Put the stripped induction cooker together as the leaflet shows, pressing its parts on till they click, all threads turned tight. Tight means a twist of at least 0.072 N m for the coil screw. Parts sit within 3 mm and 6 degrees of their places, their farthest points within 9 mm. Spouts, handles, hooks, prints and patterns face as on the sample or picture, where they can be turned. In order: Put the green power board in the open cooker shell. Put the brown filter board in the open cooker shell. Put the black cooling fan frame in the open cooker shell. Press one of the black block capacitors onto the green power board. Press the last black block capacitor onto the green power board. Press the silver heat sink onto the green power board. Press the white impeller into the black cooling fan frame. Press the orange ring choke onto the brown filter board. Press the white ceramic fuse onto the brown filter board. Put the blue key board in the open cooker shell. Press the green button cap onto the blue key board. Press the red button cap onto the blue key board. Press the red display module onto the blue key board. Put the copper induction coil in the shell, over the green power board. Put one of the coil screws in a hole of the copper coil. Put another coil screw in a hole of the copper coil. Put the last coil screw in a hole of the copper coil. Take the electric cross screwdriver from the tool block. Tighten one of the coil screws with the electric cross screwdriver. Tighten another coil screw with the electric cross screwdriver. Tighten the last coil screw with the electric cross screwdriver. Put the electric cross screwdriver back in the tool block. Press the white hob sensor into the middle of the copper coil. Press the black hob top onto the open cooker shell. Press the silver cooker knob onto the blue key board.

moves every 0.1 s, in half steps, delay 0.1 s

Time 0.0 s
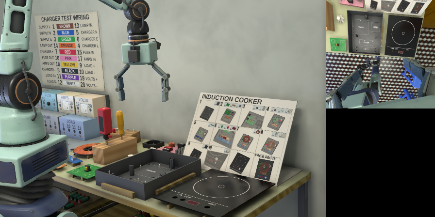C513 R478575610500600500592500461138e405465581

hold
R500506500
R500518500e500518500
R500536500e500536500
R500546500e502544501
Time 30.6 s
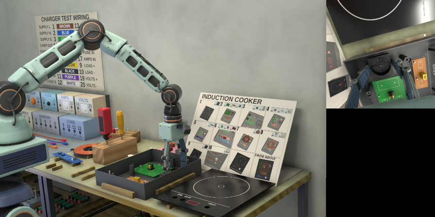C513 R500650655499600500432500426079e434524665

hold
hold
R500490500
R500476500
R500454504
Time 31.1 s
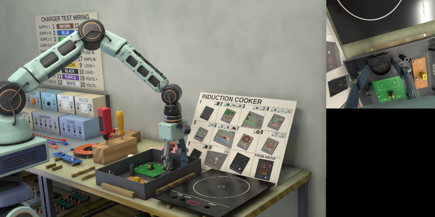C513 R501649655499600500432500426078e433523665

R498438512
R494434538500502500500
R490442566500504500460
R487462587500504500460
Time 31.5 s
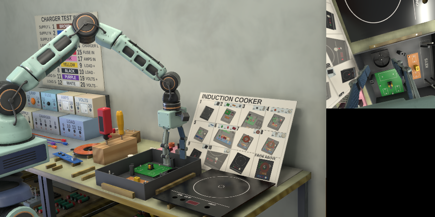C513 R500638659500600501432500427078e429517666

R486484598500504500460
R487498603500506500460
R487502601499506502469
R485504600500504500500
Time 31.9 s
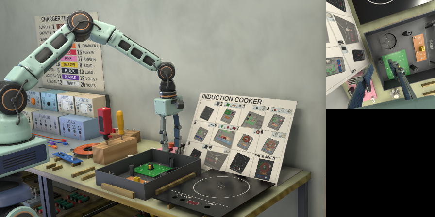C513 R497632679500600500429500429047e422517675

R485504600500504500500
R485506604502506501500
R488512599501506498500
R489524581501504498500
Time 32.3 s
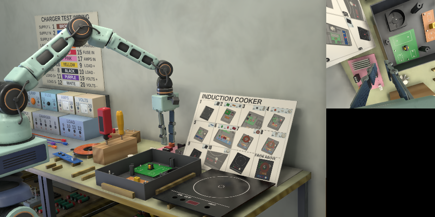C513 R494633701499600500426499432030e419522684

R488532565
R495530536
R498524515502500501500
R501514503
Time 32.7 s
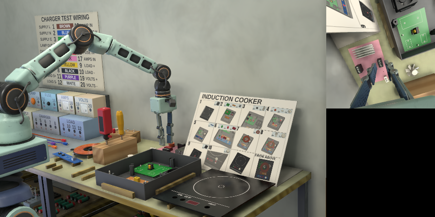C513 R492639715500600499425499434030e418529690

hold
hold
hold
hold
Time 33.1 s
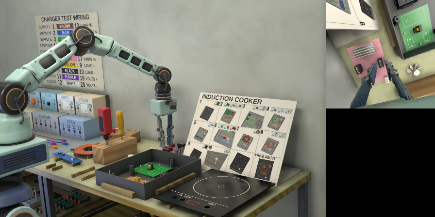C513 R492641716499600500425500434030e419530690

R500506500
R500514500
R500526500
R500534500
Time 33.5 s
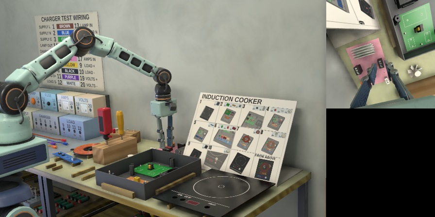C513 R492643716499600500425500434030e419531690

R498530499500498500500
R500518500
R500508500
R500504500
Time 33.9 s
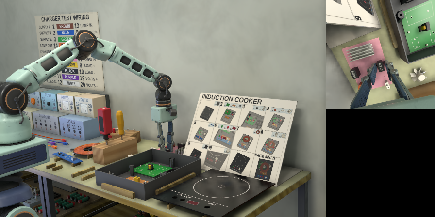C513 R492648716499600500426500433030e421534691

hold
R500500500500500500479
R500500500
hold
hold
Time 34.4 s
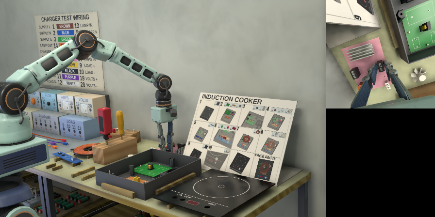C513 R492649716499600500426500433021e421534691

hold
hold
hold
hold
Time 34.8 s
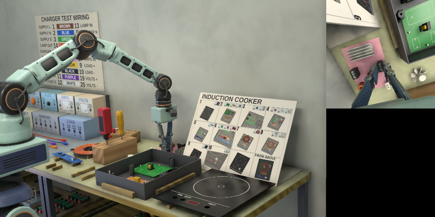C513 R492649716499600500426500433016e421534691

hold
hold
R500488500
R499472497
R497448494
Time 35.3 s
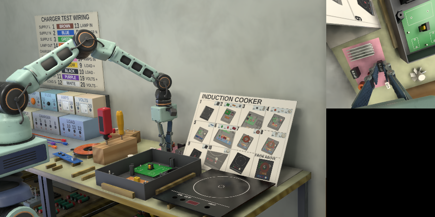C513 R492646715500600500426500433016e420533690

R493432489500496500500
R489440480500474500500e480454486
R484458472500448500500
R486478476499430502500
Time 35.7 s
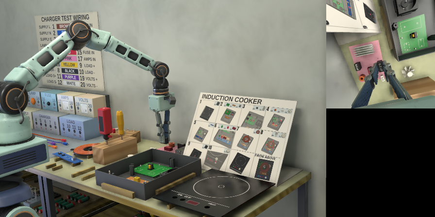C513 R490634712500600501440501420016e416522687

R490488481497424501500
R491494483497422501500
R489494482500424500500
R488496481500424500500
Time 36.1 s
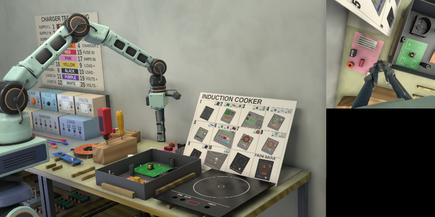C513 R488632708500600500487499401016e416518683

R489498482500424500500
R489498482499424502500
R487500479499422502500
R486500476500422500500
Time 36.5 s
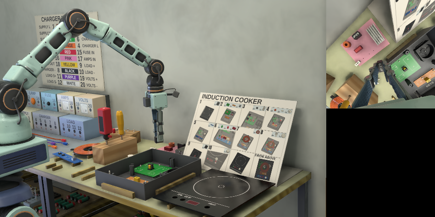C513 R485631704500600500550500413016e418512675

R486502476500422500500
R486502476500424500500
R485504478499422502500
R487502479501424503500
